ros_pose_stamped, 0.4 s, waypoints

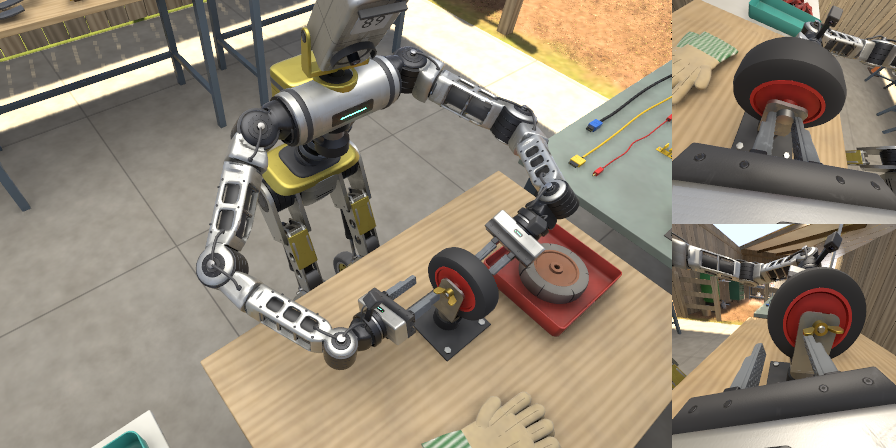R 501 -116 123, -3 100 0, 94 2 34, 54. L 545 -10 149, -5 -83 -56, -99 -3 13, 23. Base. Camera 777 -563 918, -50 40 -77, 59 81 3
right_pose: {position: {x: 0.5015, y: -0.1158, z: 0.1234}, orientation: {x: -0.399, y: -0.583, z: -0.573, w: 0.416}}
right_gripper: {position: 0.0539}
left_pose: {position: {x: 0.5449, y: -0.0097, z: 0.1489}, orientation: {x: 0.655, y: -0.592, z: 0.294, w: 0.366}}
left_gripper: {position: 0.0227}
base: {forward: 0.0000, left: 0.0000, turn_left: 0.000}

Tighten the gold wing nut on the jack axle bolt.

right_pose: {position: {x: 0.5245, y: -0.1145, z: 0.1503}, orientation: {x: -0.251, y: -0.661, z: -0.652, w: 0.272}}
right_gripper: {position: 0.0537}
left_pose: {position: {x: 0.5450, y: -0.0114, z: 0.1498}, orientation: {x: 0.655, y: -0.591, z: 0.297, w: 0.365}}
left_gripper: {position: 0.0000}
base: {forward: -0.0001, left: 0.0000, turn_left: 0.000}
